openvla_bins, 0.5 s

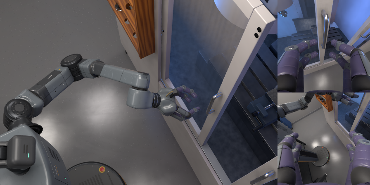R 31 373 1070, -15 -46 88, 98 3 18, 151, tips 22 -87 176, 22 87 176, -22 87 176, -22 -87 176. L 228 50 1317, 88 10 47, 13 89 -43, 40, tips 22 30 176, 22 -29 176, -22 -29 176, -22 29 176. Camera 2626, -6 -40 -91

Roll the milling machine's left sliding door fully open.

128 128 128 128 128 128 255 128 128 128 128 128 128 128 128 128 128 128 128 161 133 142 133 130 124 71 128 128 128 128 128 128 128 128 128 128 128 128
